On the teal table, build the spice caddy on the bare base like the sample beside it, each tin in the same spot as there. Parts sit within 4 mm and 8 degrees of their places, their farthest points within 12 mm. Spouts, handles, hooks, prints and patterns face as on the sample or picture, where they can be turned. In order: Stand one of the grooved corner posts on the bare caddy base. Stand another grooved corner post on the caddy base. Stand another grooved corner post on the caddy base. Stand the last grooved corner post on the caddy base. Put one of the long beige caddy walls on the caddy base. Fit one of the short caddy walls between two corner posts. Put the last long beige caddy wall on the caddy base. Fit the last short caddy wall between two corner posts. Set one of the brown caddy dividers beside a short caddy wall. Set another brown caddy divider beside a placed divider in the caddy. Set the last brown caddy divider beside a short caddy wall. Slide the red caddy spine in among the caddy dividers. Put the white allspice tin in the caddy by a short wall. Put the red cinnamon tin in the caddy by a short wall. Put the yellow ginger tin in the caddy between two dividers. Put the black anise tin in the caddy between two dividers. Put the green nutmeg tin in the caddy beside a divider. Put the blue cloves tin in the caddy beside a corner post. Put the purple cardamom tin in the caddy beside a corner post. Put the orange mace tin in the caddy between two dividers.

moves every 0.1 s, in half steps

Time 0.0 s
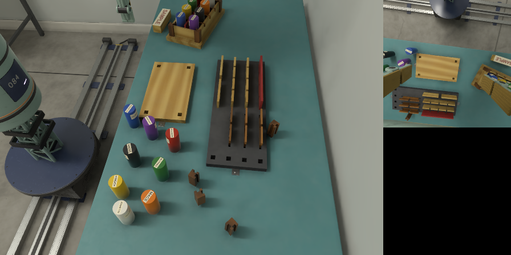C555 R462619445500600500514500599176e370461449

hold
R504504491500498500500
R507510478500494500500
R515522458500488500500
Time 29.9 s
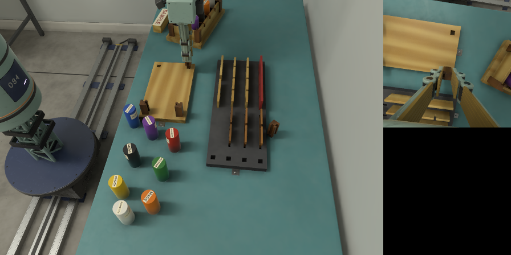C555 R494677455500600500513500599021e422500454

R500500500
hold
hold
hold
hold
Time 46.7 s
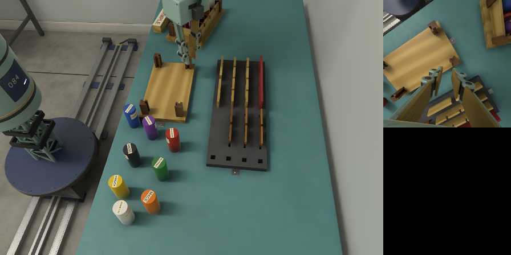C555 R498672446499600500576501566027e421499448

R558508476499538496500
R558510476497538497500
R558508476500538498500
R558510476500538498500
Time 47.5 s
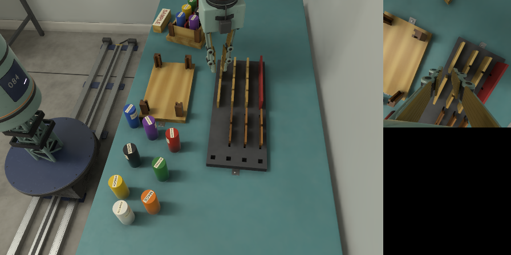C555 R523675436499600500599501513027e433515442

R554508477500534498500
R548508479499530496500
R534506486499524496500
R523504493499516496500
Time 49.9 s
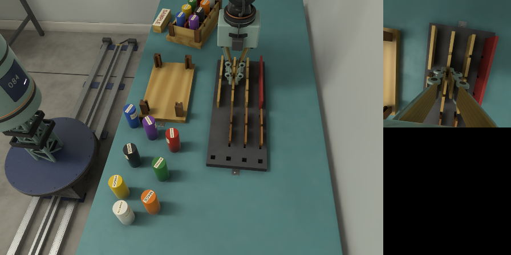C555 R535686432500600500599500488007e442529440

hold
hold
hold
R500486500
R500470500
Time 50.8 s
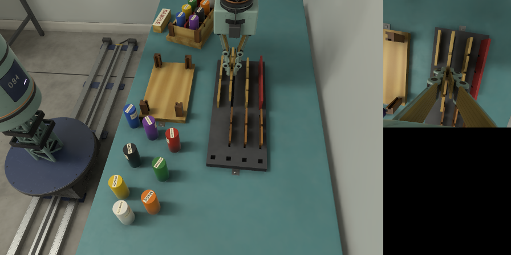C555 R531673432501600500599499488006e435518440

R404462502
R395472500
R393482500
R391486501
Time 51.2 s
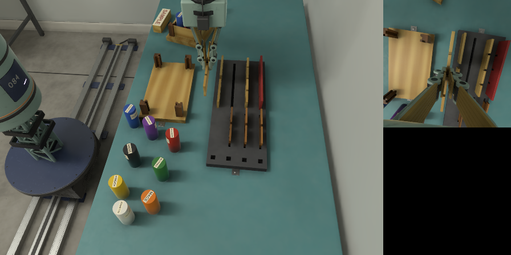C555 R509667432503600500599498488006e422501440

R391488501
R391490499499502506500
R389490499
R391490501
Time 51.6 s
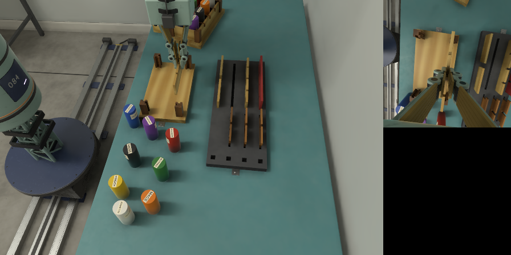C555 R486664432502600500599498487006e410488440

R393492500
R402496500
R424508499
R447520500
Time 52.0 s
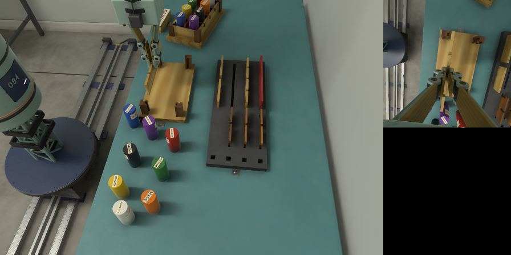C555 R465663431502600500599498487006e400480440

R473528500
R492524500
R500514500
hold
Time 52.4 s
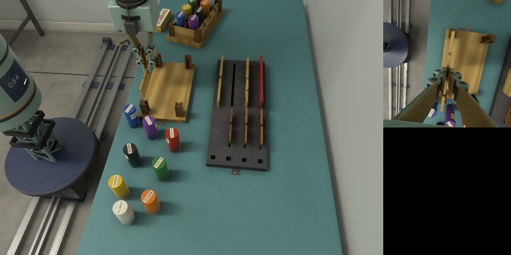C555 R462668431499600500599501487006e402482439

R500500500
hold
hold
R500502500
R502504500500498500500
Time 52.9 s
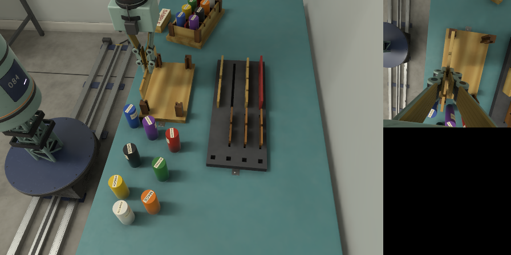C555 R462668431500600500599500487006e402482439

R502506500
R500510500
R500512500
R500512500
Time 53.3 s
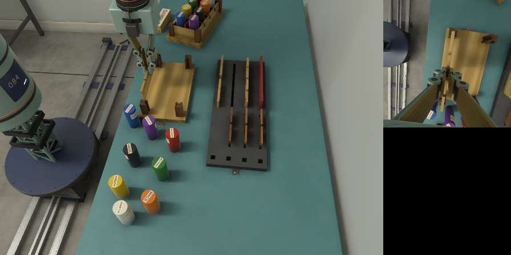C555 R462670431500600500599500488006e404483439

R500508500
hold
hold
hold
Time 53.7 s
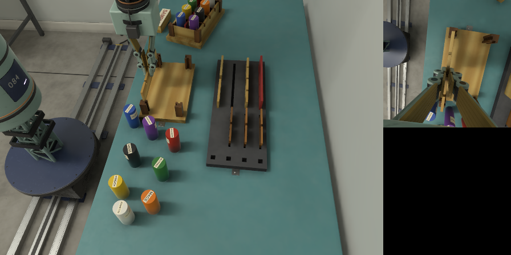C555 R462671431500600500599500488006e405484439

R500512500
R500526500
R500538500
R500542500
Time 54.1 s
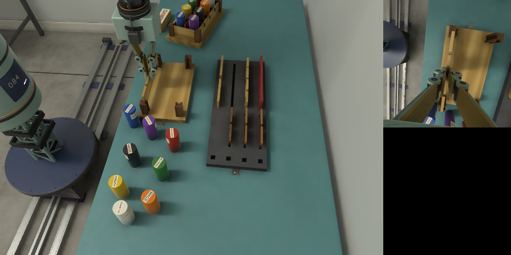C555 R462677431500600500599500488006e408487438

R500536500
R500528500
R500518500
R500514500
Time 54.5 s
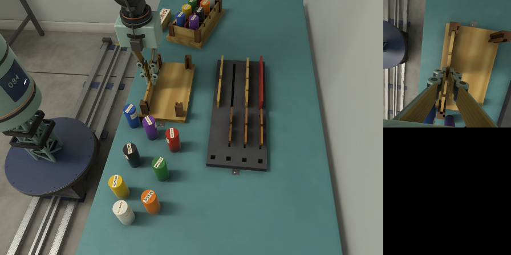C555 R462683431500600500599500488006e412491438

R500510500
R500514502
R500518500
hold
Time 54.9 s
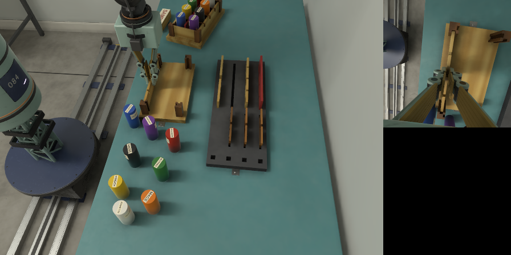C555 R462683431500600500599500488006e413491438

R500512500
R498506500500500500516
hold
hold
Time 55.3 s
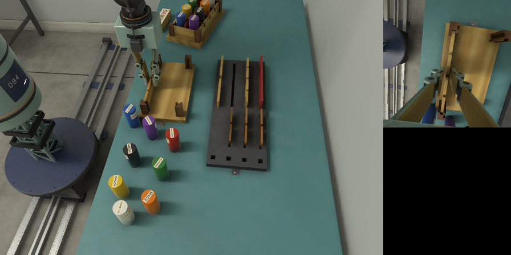C555 R462683431500600500599500487023e413492438

R500500500
hold
hold
hold
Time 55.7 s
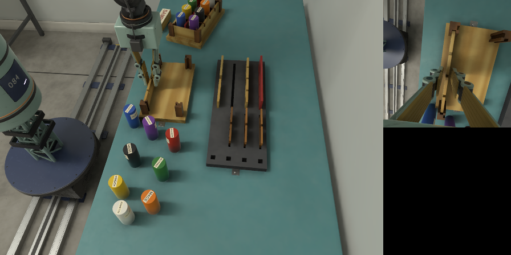C555 R462683431500600500599500488023e413492438

hold
R500486500
R500468500
R500450500
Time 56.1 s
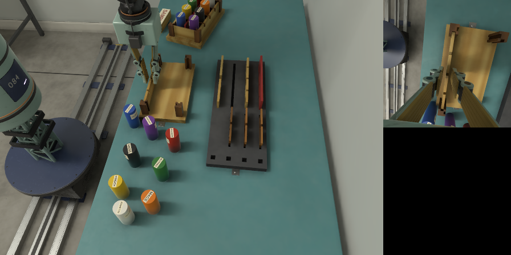C555 R462679431500600500599500488023e411489438

R506444501
R526456506
R553472514500500500504
R581496522500500502500
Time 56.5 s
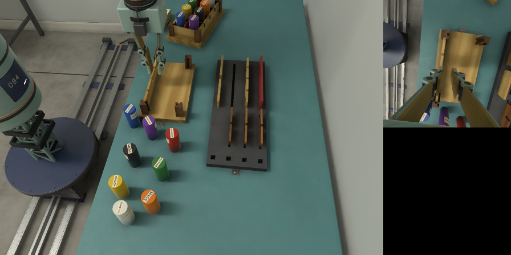C555 R469670433500600500599500488023e406485440

R599506526
R609514526
R609514528
R611514528
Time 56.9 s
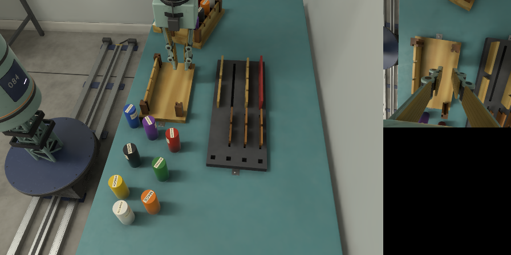C555 R492672439498600500599502487027e417495444

R611516528
R609514528
R607514529
R594514523
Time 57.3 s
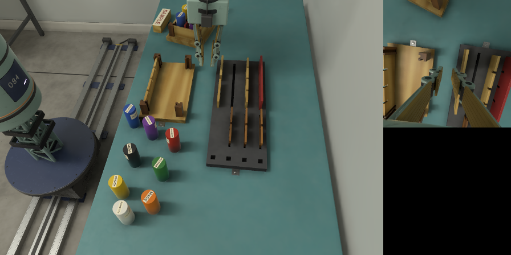C555 R515675446497600500599503487027e429509448

R576512519
R555508514
R535504510
R515502505
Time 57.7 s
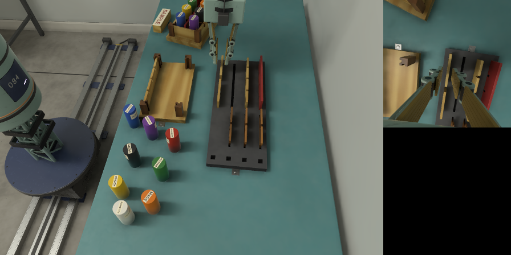C555 R525676448498600500599502488027e435517450

R504502501
hold
hold
R500510500
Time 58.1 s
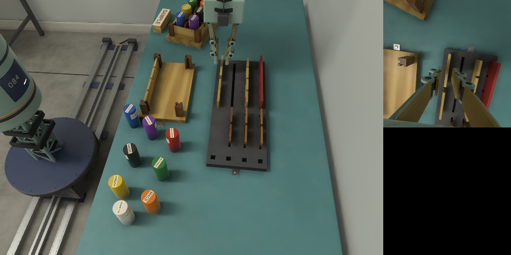C555 R525677448500600500599500488027e435517450

R500520500
R500536500
R500540500
R502534500
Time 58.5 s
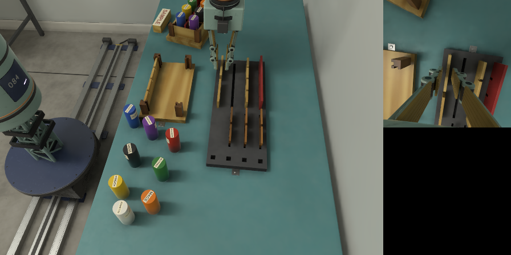C555 R525684448499600500599501488027e437520450

R500522500
R500508500
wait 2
R500500500500500500473
hold
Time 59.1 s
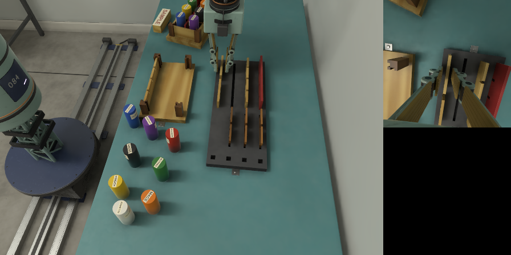C555 R525686448499600500599500488027e438522450

hold
hold
hold
hold
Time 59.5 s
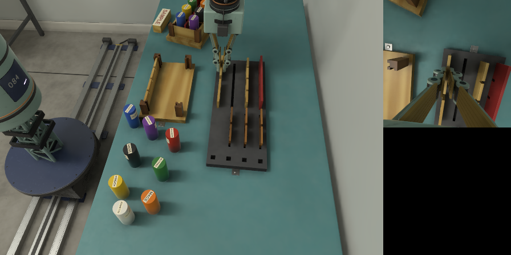C555 R525686448499600500599501488007e438522450

hold
hold
hold
hold
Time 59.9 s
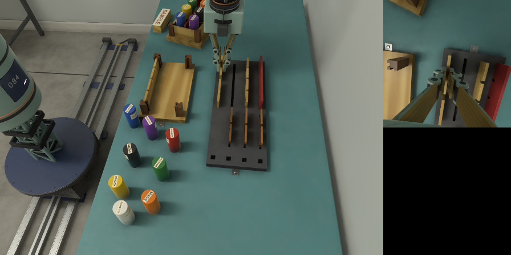C555 R525686448499600500599501488006e438522450

R500484500
R500468500
R496446501500498500500
R490438500500492500500
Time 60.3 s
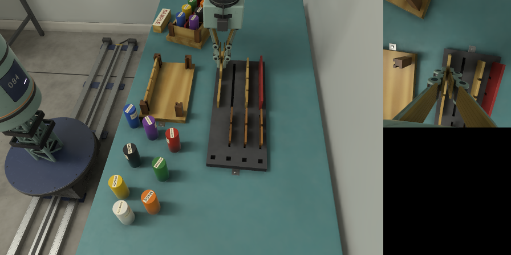C555 R525680448500600500599500488006e436518450

R478440503500480500500
R469454507500468502500
R463470509500462502500
R461480509500462502500
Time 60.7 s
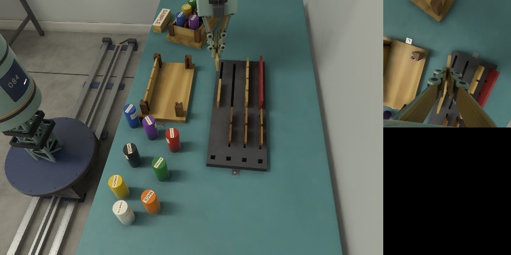C555 R519670450501600500600499509006e429508451

R461484509500462502500
R461490509499462502500
R461490507499462502500
R461492507500464502500
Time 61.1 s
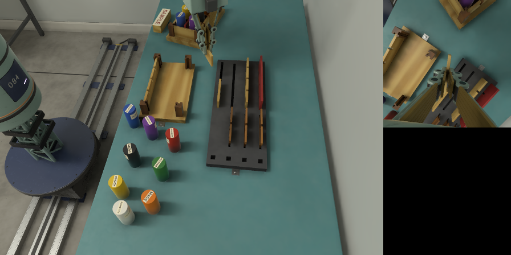C555 R511667451501600499593499537006e423502452

R463494509501464504500
R463494509500462502500
R461496509499462502500
R461492509500462502500
